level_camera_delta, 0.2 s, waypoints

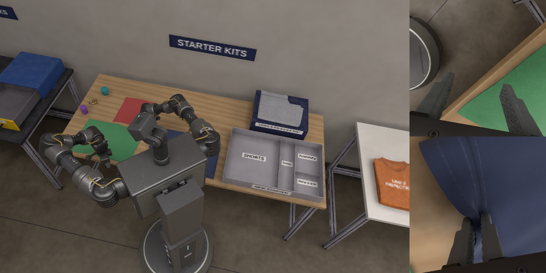R -259 1663 1161, 11 99 -1, 98 -11 -19, 10. L -525 1578 926, -2 100 7, -36 -7 93, 60. Base. Camera 1681, 4 81 58, 100 -5 0

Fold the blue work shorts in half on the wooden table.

R500503500500500500495 L500500500 B500500500
